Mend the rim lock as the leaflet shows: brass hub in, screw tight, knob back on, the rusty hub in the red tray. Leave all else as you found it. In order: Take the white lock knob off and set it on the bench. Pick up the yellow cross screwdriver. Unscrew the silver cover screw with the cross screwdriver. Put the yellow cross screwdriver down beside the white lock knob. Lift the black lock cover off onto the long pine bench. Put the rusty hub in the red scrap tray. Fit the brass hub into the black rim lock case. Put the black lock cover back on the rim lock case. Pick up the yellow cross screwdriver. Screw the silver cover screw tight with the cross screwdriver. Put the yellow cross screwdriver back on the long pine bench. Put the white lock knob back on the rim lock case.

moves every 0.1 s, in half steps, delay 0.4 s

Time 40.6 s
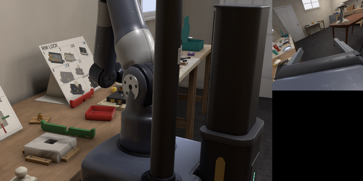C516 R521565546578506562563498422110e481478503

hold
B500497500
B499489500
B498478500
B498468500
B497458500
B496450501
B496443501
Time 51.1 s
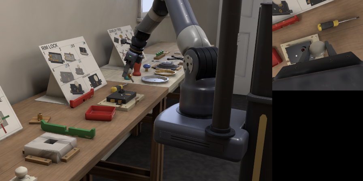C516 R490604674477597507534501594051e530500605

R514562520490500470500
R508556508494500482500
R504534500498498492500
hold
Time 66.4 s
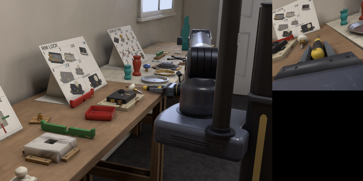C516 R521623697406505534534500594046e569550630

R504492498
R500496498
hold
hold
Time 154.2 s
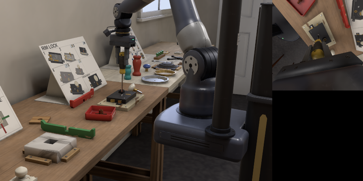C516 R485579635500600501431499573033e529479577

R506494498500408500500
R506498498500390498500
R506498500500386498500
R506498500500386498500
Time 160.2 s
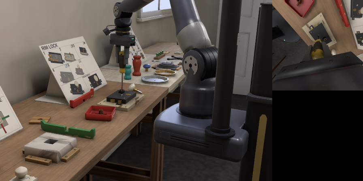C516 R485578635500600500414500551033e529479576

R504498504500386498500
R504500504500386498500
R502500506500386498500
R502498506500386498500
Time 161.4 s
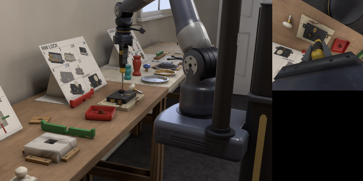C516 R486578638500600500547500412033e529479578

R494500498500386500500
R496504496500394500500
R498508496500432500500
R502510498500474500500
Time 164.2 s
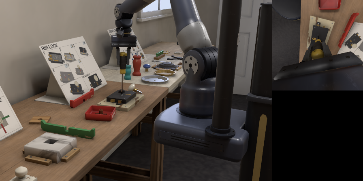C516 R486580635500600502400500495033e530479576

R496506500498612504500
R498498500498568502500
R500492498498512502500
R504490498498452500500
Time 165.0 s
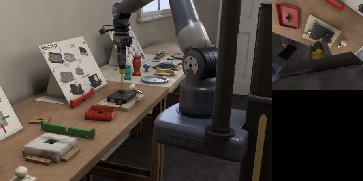C516 R484579635500600500458500591033e528479577

R506500500500384498500
R508500502500384498500
R506498504502386498500
R506498504500384500500
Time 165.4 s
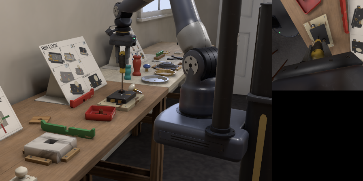C516 R485578635500600500402500521033e529479576

R504498504500386498500
R502500506500384498500
R500500506500386498500
R500498506500386500500
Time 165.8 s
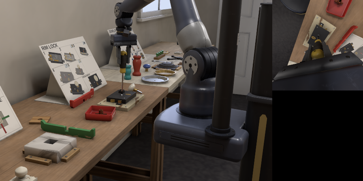C516 R486578636500600500420500440033e530479577

R500498506502384500500
R498498504502384498500
R496498504500384498500
R496498502500384498500
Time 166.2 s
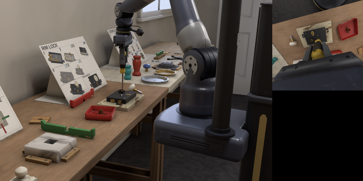C516 R486579637500600500494500400033e530479578

R496500500500384500500
R494498500500386500500
R494498500500384498500
R496500496502386498500
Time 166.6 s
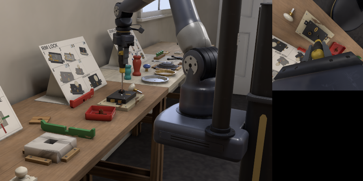C516 R486578638500600500565500424033e529480578

R496504494500392500500
R498506496500434500500
R500510500500476500500
hold
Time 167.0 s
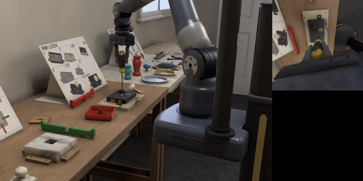C516 R484579638501600500600499499033e528480579

hold
hold
R504508502500550500500
R506508504500598502500
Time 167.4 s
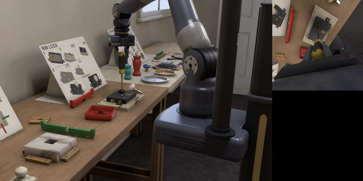C516 R484580638500600500592500539033e528480579

R508508502500616502500
R508508500500618500500
R510508500500618500500
R510508498500618500500
R510508496500618500500
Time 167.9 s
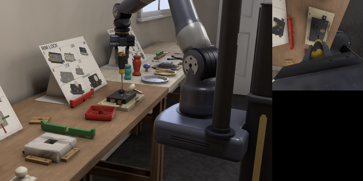C516 R484580638500600500600500506033e528480579

R508508494500618500500
R508508494498620500500
R506508494498616500500
R504508492498616500500
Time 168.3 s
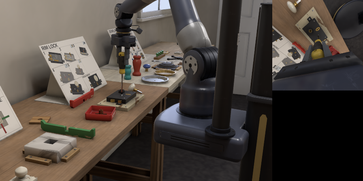C516 R486580638499600501561501421033e529480578

R502506492498620500500
R502506492498618500500
R500506492498618500500
R498508492498620502500
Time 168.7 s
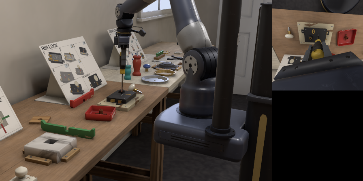C516 R486580637499600501490501401033e530479578

R498508492498618502500
R496506494498618502500
R494506496496620502500
R494506498496618502500
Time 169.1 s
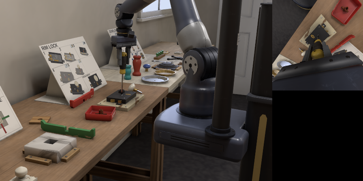C516 R486580636500600501417501444033e530479577

R494506498498618502500
R496506500498618504500
R496506502498610504500
R498498502498566502500
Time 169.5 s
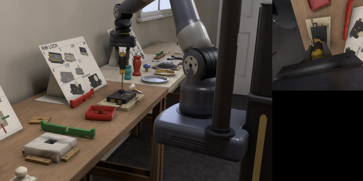C516 R485580635500600501407500537033e529479577

R500492498498514502500
R504490496500454500500
R506494496500410500500
R506498496500388498500
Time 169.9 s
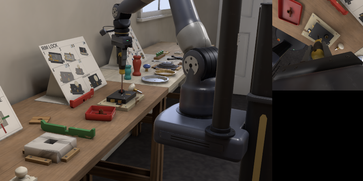C516 R484580636501600501462499592033e528480577

R508498498500384498500
R508498500500384498500
R510500502500386498500
R508500502500384498500
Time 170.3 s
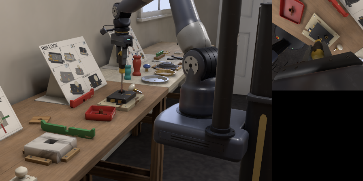C516 R484579635500600501435500576033e529479576

R506498502500384498500
R506498504500384498500
R506498504500386498500
R504500506500384498500
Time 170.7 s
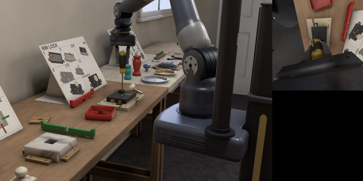C516 R486579635500600500401500489033e530479576

R502500506500386500500
R500498506500384500500
R498498506502384498500
R496498506502386498500
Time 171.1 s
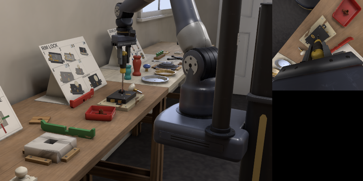C516 R487579636500600500435501424033e530479577

R496498504500386498500
R496498504500384498500
R496500502500386500500
R494498500500384500500
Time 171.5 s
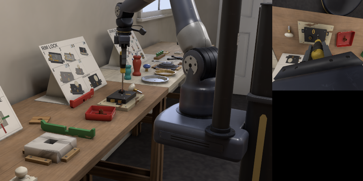C516 R486579638500600501526501403033e529479578

R494498498500386498500
R494500496500384498500
R496504496500392500500
R498508498500432500500
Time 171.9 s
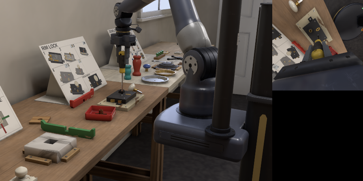C516 R485579638500600500590500457033e529480578

R500510498500476500500
hold
hold
R504508502500550500500
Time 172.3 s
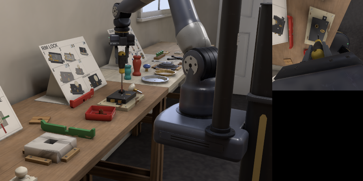C516 R484579638500600500596500529033e528480579

R508508504500598502500
R510508502500616502500
R510508500500618500500
R510508500500618500500
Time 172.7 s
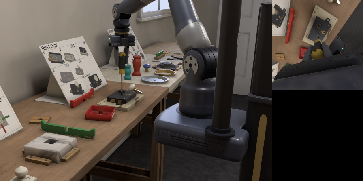C516 R484580638500600500593500536033e528480579

R510508498500618500500
R510508496500620500500
R508508494500618500500
R506508494498618500500
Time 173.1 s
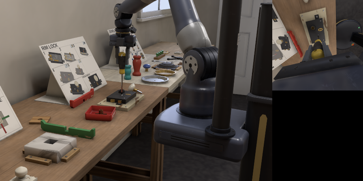C516 R485580638500600500593501464033e529480579

R506508492498618500500
R504508492498618500500
R502508490498618500500
R500508492498618500500
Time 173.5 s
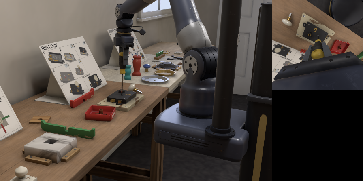C516 R486580638499600501532501405033e529479578

R500508492498618500500
R498508492498620502500
R496508492498618502500
R494508494498620502500
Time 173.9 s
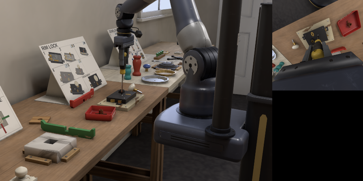C516 R486580636500600501440501420033e530479577

R494506498496618502500
R494506500496618502500
R494506500498618502500
R496508500500618502500
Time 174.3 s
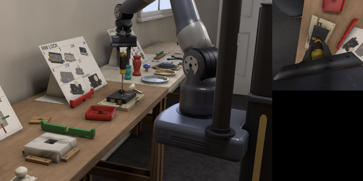C516 R486580635500600502401500484033e529479576

R496506502498608504500
R500498502498564502500
R500492498498514502500
R504490496500454500500
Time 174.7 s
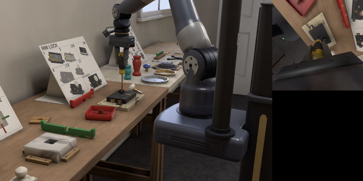C516 R484580635501600501432500573033e528479577

R506494496500410500500
R508498496500388498500
R508498498500386498500
R508498498500386498500
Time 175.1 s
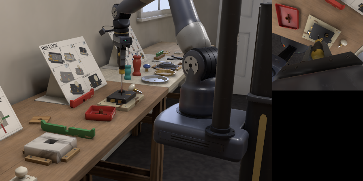C516 R484579636500600501462500593033e528479577

R508500500500386498500
R508500502500386498500
R508498504500384498500
R508498504500386500500
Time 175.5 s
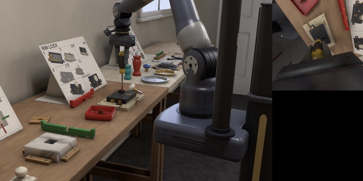C516 R485579635500600500409500541033e529479576

R506498504500384500500
R504500506500386498500
R502500506502388498500
R500498506502386498500
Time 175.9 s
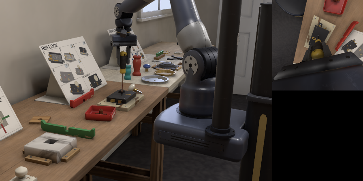C516 R486579635500600500409501458033e530479576

R500498506500384498500
R498500506500384498500
R496498506500384500500
R494498504500386500500
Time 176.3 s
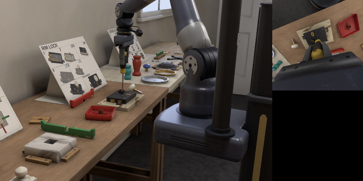C516 R487579637500600500473500404033e530479577

R494498502500384498500
R494498500502384498500
R494498500502384500500
R494500498500384500500
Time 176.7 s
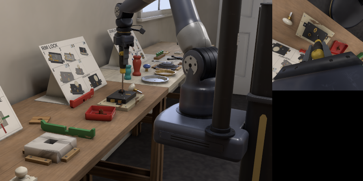C516 R486579638500600500555500417033e529479578

R496504496500394498500
R498508496500434500500
R500510498500476500500
R502508500500496500500
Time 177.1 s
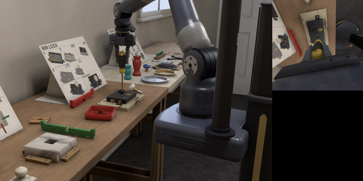C516 R484579639500600501600500500033e528480579

hold
hold
R502508502500534500500
R504508502500568500500
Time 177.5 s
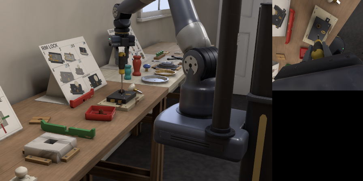C516 R484580638500600500592500539033e528480579

R506508502500584500500
R508506502500586500500
R508506500500584500500
R508506500500582500500
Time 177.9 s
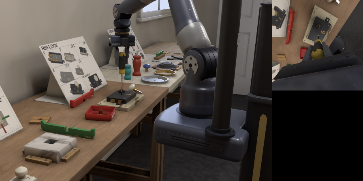C516 R484580638500600500597500524033e528480579

R508506498500584500500
R508506498500584500500
R508506496500584500500
R508506496500582500500
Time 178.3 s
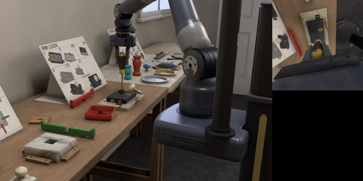C516 R485580639500600500593500463033e529480579

R506506496500584500500
R506506494498584498500
R506506494498584498500
R506506494498584500500
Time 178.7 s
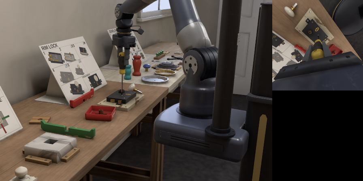C516 R486580638499600501555501417033e529479578

R504506492498584500500
R502506492498584500500
R502506492498584500500
R500506492498584500500
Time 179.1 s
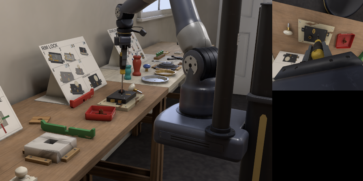C516 R487580637499600501506501400033e530479578

R500506494498584500500
R498506494498586500500
R498506494498584500500
R498506494498582500500
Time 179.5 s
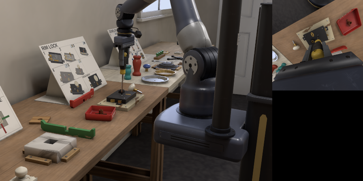C516 R487580636499600501441501419033e530479577

R500506496498562502500
R500506498498544500500
R500506498498536500500
R500506498498532500500
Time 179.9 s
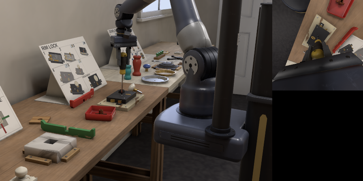C516 R486580635500600502406501467033e529479576

R500506498498532500500
R500506498498532500500
R500506498498534500500
R500506498498534502500
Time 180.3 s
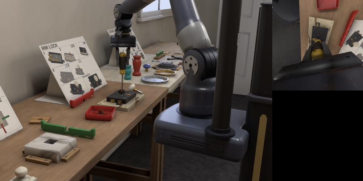C516 R485580635500600501400500496033e529479576

R500506498498532502500
R500506498500532500500
R500498500500498500500
hold
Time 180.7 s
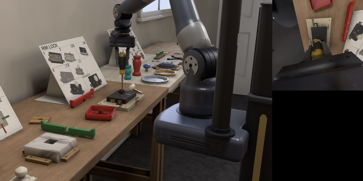C516 R485580635500600501401500514033e529479577

hold
R502500500
hold
R502496500
